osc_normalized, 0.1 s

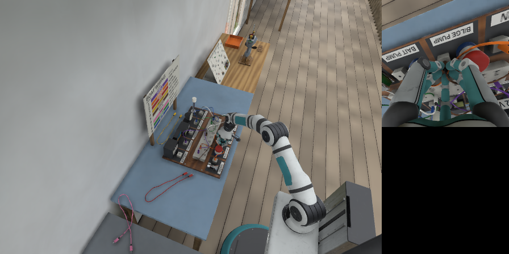R 547 -464 871, 12 4 -99, 94 32 13, 16, tips 0 -17 145, 15 -5 145, 10 12 145, -9 13 145, -15 -5 145. Base. Camera 417 582 2196, 22 -62 -76, -93 -38 4

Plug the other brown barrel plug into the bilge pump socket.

[-0.003, 0.000, 0.008, 0.002, 0.003, 0.000, 0.60, 0.000, 0.000, 0.000, 0.000, 0.000, 0.000, 0.003, 0.012, 0.007, 0.006, -0.012, 0.003, 0.014, 0.006, 0.001, 0.000, 0.000, 0.000]
